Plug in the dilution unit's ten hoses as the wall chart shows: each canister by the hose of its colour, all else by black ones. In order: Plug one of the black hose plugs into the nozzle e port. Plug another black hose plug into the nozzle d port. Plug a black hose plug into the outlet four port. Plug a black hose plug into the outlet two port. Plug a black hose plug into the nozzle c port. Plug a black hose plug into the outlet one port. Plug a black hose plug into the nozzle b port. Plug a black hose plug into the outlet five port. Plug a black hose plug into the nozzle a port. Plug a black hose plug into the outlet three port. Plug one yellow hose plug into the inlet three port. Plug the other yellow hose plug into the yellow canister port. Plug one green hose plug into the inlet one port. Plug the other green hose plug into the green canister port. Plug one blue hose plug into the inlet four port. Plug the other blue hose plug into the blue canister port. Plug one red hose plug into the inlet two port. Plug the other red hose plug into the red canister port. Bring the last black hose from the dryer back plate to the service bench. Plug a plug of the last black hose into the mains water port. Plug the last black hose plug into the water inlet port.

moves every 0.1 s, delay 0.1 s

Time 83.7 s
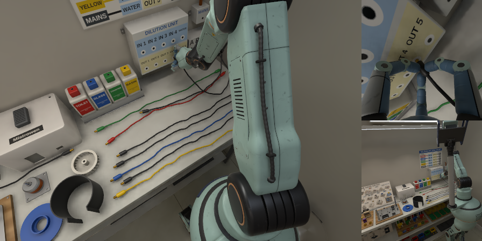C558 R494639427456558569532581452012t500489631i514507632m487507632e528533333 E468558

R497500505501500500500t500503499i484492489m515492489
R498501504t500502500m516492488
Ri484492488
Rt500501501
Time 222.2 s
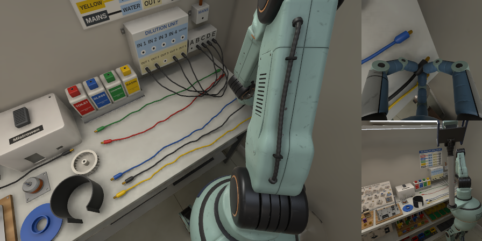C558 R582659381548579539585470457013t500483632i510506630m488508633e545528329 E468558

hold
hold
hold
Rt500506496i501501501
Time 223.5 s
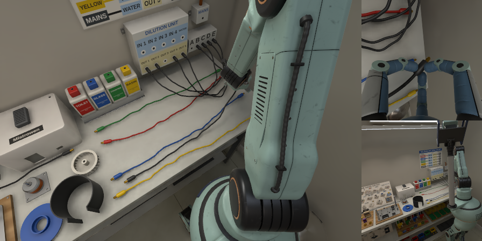C558 R566642396536571560591459494014t500484632i512507631m488508632e540520319 E468558

R468482530502479495500m508490492
R467485531502479494500t500508494i497498498m509490491
R466489532503479494500
R466493532503479495500t500507495i497498499m508490492
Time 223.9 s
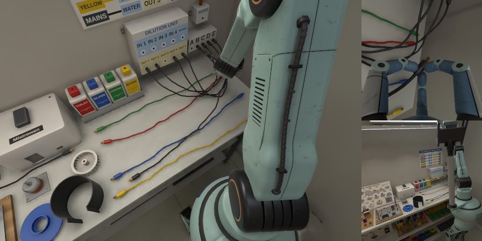C558 R551634409522567571584450521014t500483632i512506632m488508632e537519318 E468558

R466495533502478495500
R466497533502479495500
R466501533502479494500
R468504533502479494500i499499500
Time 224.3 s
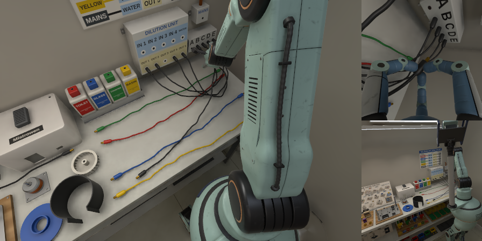C558 R535632424504563577569442544013t500483632i511506631m487507632e535523323 E468558

R472509532502480495500
R478513528502483496500
R483515523502486497500
R488513517501490498500
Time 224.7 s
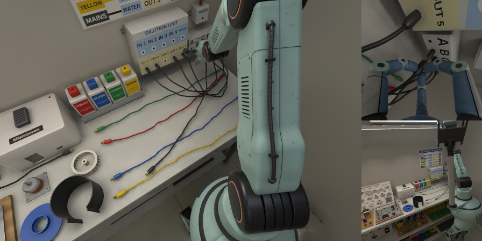C558 R523636437488562578549436559013t500483632i511506631m487507632e534530331 E468558

R492512513501494499500
R494509510i500500501m508491492
R496506506t500505496i501501501m506493494
hold
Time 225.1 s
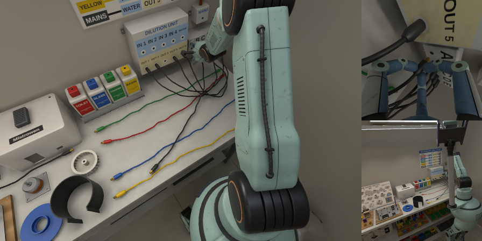C558 R519641443483561577544435561013t500483632i511506632m487507632e533537337 E468558

Rt500506496
Ri501500500
hold
hold
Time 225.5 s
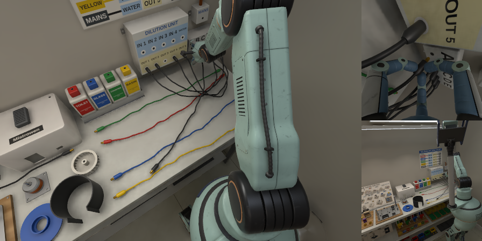C558 R519641443483561577544435561014t500483632i512507632m488507632e533537337 E468558

hold
R500500502499499500500
R499500505
R498501506500498500500
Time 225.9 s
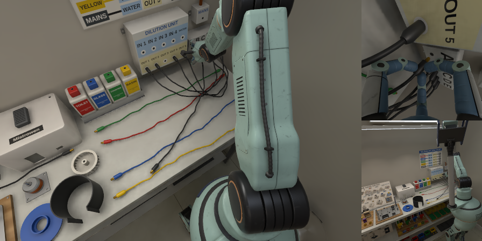C558 R519641444482561577544435562014t500483632i512507632m488507632e533538338 E468558

R498501505500498499500
R498500505t500506498i494497497m507496496
R496500505
R496499505503499502500t500506497i494497496m509495495
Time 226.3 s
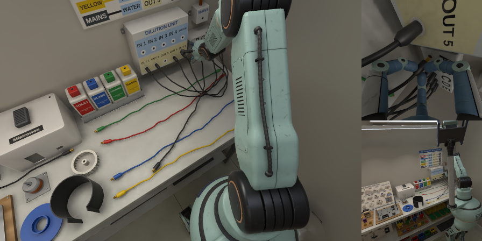C558 R518641446481562576542435563013t500483632i511506631m487507633e533539339 E468558

R497499504505498504500t500506497m508495495
R499499503m509494494
Rt500507496i496498498m510494493
R498499502501499500500t500508496i496498498m511493493
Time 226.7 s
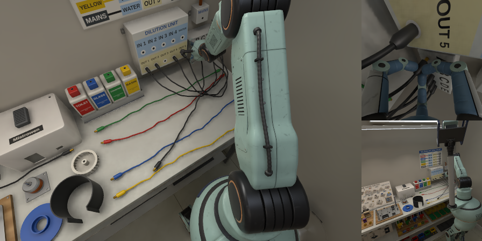C558 R517641447478558579543434561011t500484633i508504629m488508633e533540340 E468558

Rt500509495i496498498m511493492
R499500502
Rt500510494i495497497m513492490
R497499503503498502500t500511493i494496496m514491489
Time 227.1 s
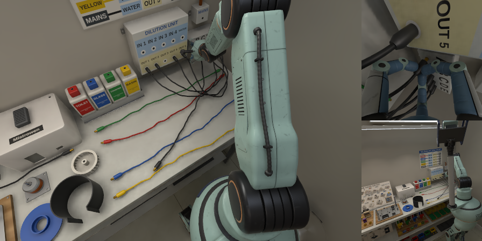C558 R517641447478557579543433561010t500484633i507504628m488508633e534540340 E468558

R496498505505497503500
R496499506504498502500
R496499506
R496499506
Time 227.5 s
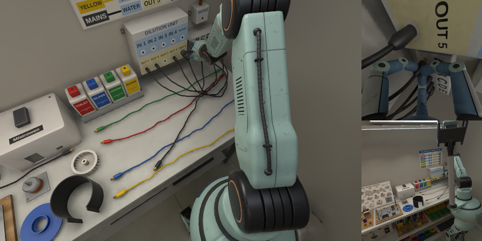C558 R516640448475553581543431558009t500484633i506503627m488508633e534541340 E468558

R497500504
R497500504
hold
hold
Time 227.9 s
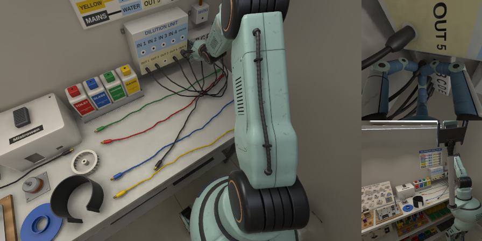C558 R516640448475553581543431558009t500484633i505503627m488508633e534541341 E468558

hold
Rt500510494i496498499m513491490
Rt500505496i502502502m506495494
Rt500499499i509505505m498500498
Rt500497499i511507506m495502499
Rt500497500i511506505m495502500
Rt500497500i507504503m495502501
